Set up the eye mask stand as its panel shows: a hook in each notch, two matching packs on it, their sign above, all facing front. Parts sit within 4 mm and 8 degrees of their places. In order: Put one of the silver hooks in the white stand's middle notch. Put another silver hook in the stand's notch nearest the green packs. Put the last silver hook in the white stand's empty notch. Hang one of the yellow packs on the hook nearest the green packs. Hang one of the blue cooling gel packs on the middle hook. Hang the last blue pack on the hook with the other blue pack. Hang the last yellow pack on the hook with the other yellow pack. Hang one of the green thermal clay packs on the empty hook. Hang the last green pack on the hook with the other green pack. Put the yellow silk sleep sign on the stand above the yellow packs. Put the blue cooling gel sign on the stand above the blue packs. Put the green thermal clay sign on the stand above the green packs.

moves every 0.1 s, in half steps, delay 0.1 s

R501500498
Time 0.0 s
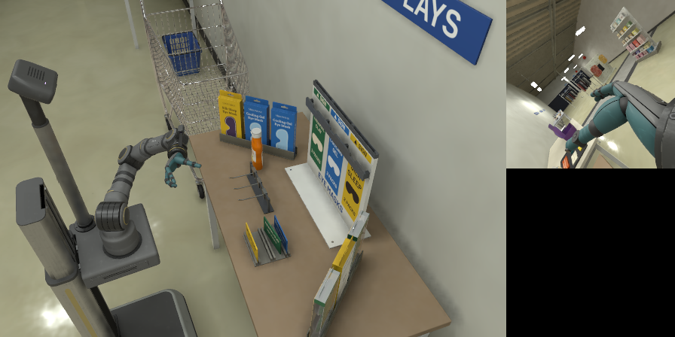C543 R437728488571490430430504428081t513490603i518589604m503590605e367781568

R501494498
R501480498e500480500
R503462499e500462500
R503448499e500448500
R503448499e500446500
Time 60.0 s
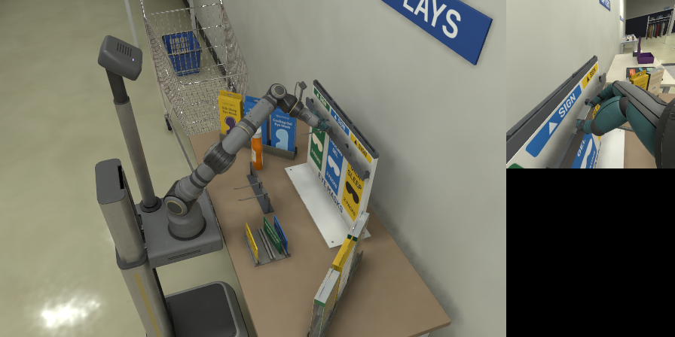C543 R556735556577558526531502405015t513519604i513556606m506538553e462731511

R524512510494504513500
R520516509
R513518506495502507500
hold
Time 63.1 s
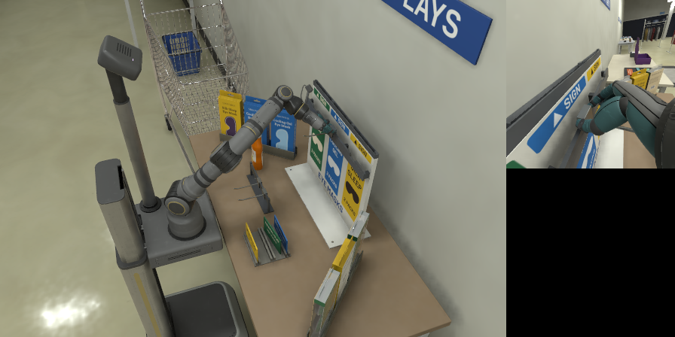C543 R560741558575562522528500404014t515520604i513556605m506538553e467735515

Rt500498500i500503500
Rt500497500i500503500
Rt499490500i500512500m500499503
Rt498489500i500514500m500498506
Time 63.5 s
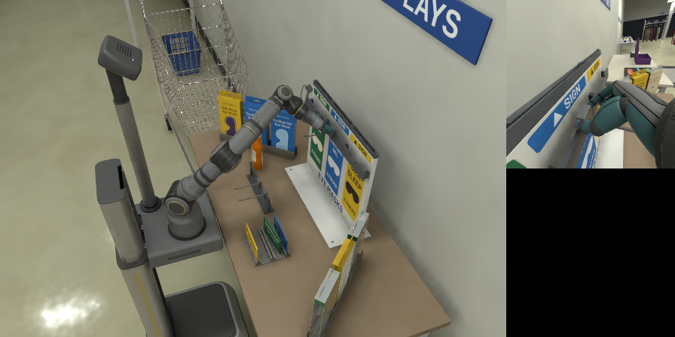C543 R560741558575562522528500404017t515518604i513557605m506538553e467735515

Rt497489500i500515500m500498506
Rt497492500i499514500m500499506
Rt496494500i498514500
Ri498508499m499501503
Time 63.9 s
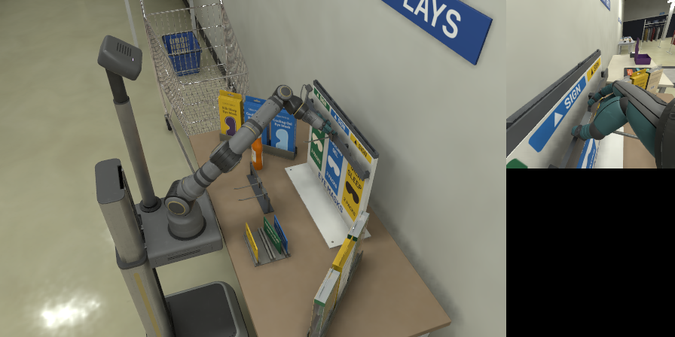C543 R560740558575562522528500404033t514507604i514570605m506536560e467735515

Rt498505500i499498500
Rt499514499i500488499m500500499
Rt500520498i501481499m500500497
Rt500519497i501481498
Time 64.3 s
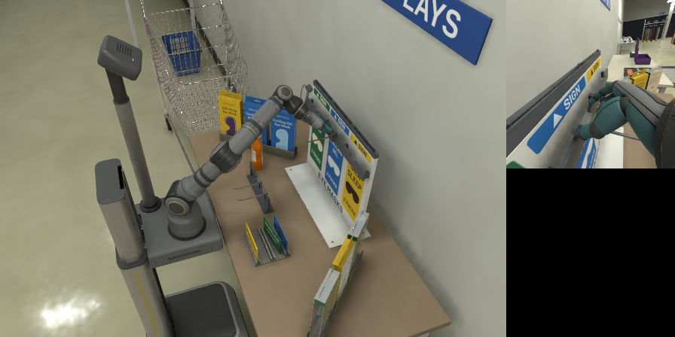C543 R560740558575562522528500404027t514512604i513568605m505537561e467735515

Rt499512498m500500497
Rt499491501i499508501m500500503
Rt499486502i499513502m500499503
Rm500500504
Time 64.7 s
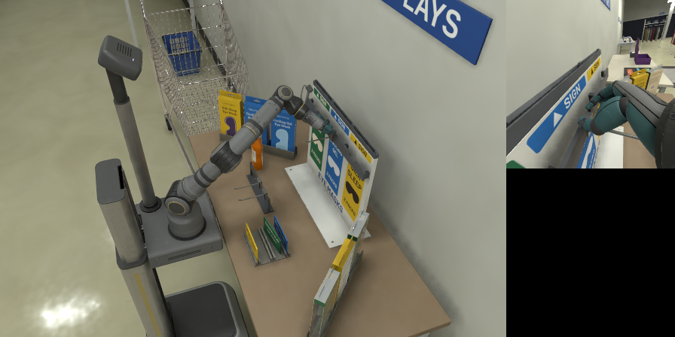C543 R560741558575562522528500404012t513522603i514557604m505536560e467735515

Rt499490501i499510501
Rt498493500i498508500
Rt498495500
R501500498i498505500
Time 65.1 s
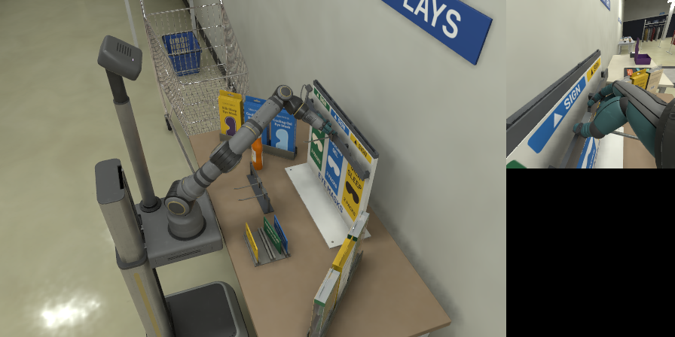C543 R560740558575562522528500404027t514511604i514566605m505536562e467735515

R495494496t497498500
R481488498
R457482503t498500500
R434482517501500498500t501508500i501492500m500500499
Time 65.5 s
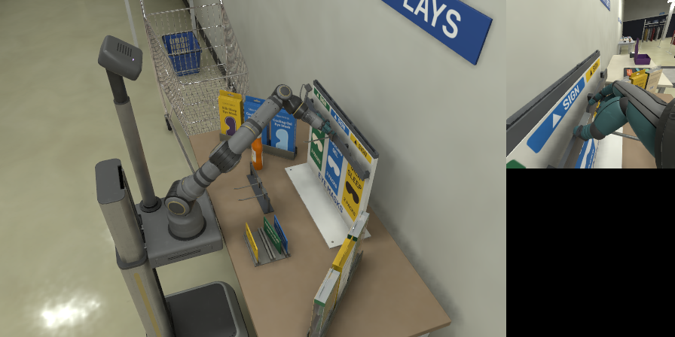C543 R559739558575562522528500404031t512509604i512570605m505536563e466734515

R411492534502500496500t502515499i502485499m500500497
R397504547502498494500t501502500i501497500m500501500
R390518553i500503500m500500501
R389532550502498496500e457474494
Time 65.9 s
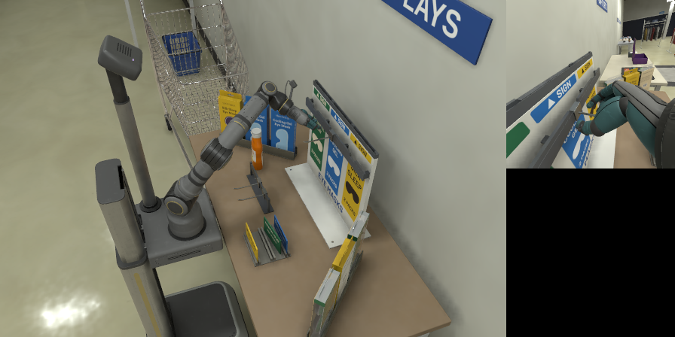C543 R545738563577560523529500404019t513517604i513562605m505537561e459729513

R393548541502500496500e464480493
R398564530
R404578520501500498500
R412588512
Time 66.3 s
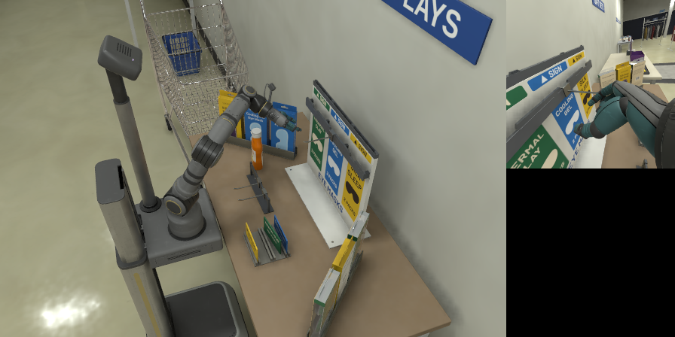C543 R527746570578558524529500404026t512513604i513567605m505536562e453725511

R420598504500498500500
R424602500
R425604496500498500500
R426604494501500498500
